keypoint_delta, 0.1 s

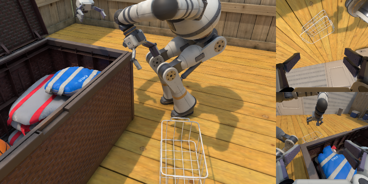R -235 350 1224, 48 43 -76, -80 -13 -58, 120. L 45 475 948, 52 80 -30, 62 -11 78, 120. Camera 1010, -1 56 83, 100 1 0

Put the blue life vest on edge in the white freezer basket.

R500500500500500500500500500 L486456496464531521482507505
